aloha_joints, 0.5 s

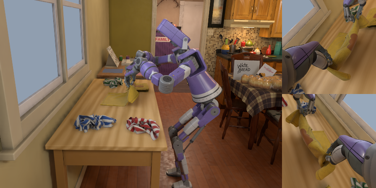R joints 91 51 -53 119 64 -77 27, 506 -126 967, 0 1 -100, 84 55 1, 0, tips 16 43 122, 21 58 125, 5 58 124, -13 54 122. L joints 89 50 -51 119 63 -79 27, 506 128 969, 0 0 -100, -84 54 0, 0, tips 17 -46 122, 22 -59 126, 5 -52 123, -12 -51 122. Torso joints 392. Base. Camera 465 1864 1450, -2 -95 -30, -100 2 2
[1.553, 0.875, -0.886, 2.086, 1.105, -1.377, 0.465, 0.00, 0.017, -0.046, 0.122, 0.022, -0.059, 0.126, 0.005, -0.052, 0.123, -0.012, -0.051, 0.122, 1.580, 0.891, -0.930, 2.083, 1.117, -1.338, 0.468, 0.00, 0.016, 0.043, 0.122, 0.021, 0.058, 0.125, 0.005, 0.058, 0.124, -0.013, 0.054, 0.122, 0.392, 0.000, 0.000, 0.000]

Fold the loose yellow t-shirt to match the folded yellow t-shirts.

[1.553, 0.875, -0.886, 2.086, 1.107, -1.379, 0.465, 0.00, 0.021, -0.080, 0.100, 0.019, -0.031, 0.112, 0.005, -0.045, 0.119, -0.012, -0.051, 0.122, 1.581, 0.891, -0.929, 2.083, 1.118, -1.339, 0.467, 0.00, 0.017, 0.053, 0.118, 0.020, 0.050, 0.122, 0.005, 0.056, 0.123, -0.013, 0.055, 0.122, 0.392, 0.002, 0.000, 0.000]
